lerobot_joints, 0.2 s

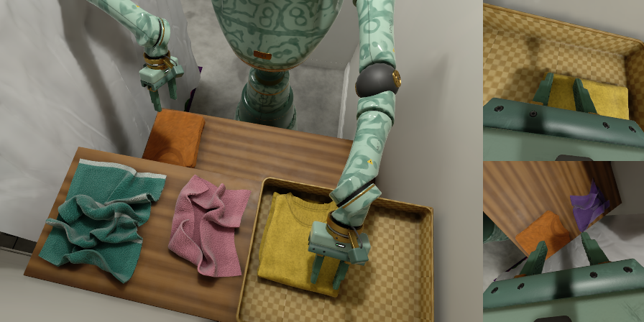R joints 98 60 -110 131 -140 79 -22, 403 -226 380, 37 8 -93, 91 -24 34, 61. L joints 76 17 -41 36 54 -65 -151, 765 307 464, 72 3 -69, 4 -100 0, 36. Torso joints 525. Base. Camera 833 162 1202, -35 -13 -93, -29 96 -3
{"right_j1.pos": 98.3, "right_j2.pos": 60.0, "right_j3.pos": -109.7, "right_j4.pos": 131.0, "right_j5.pos": -139.7, "right_j6.pos": 79.4, "right_j7.pos": -22.1, "right_grip.pos": 55, "left_j1.pos": 76.4, "left_j2.pos": 17.2, "left_j3.pos": -40.5, "left_j4.pos": 35.5, "left_j5.pos": 54.2, "left_j6.pos": -65.5, "left_j7.pos": -151.4, "left_grip.pos": 33, "t1.pos": 525.4, "forward.pos": 0.0, "left.pos": 0.0, "turn_left.pos": 0.0}

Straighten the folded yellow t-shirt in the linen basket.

{"right_j1.pos": 98.3, "right_j2.pos": 60.0, "right_j3.pos": -109.7, "right_j4.pos": 131.0, "right_j5.pos": -139.7, "right_j6.pos": 79.3, "right_j7.pos": -22.1, "right_grip.pos": 55, "left_j1.pos": 75.8, "left_j2.pos": 16.9, "left_j3.pos": -40.8, "left_j4.pos": 34.5, "left_j5.pos": 53.7, "left_j6.pos": -63.6, "left_j7.pos": -152.2, "left_grip.pos": 33, "t1.pos": 525.4, "forward.pos": 0.0, "left.pos": -0.1, "turn_left.pos": 0.0}
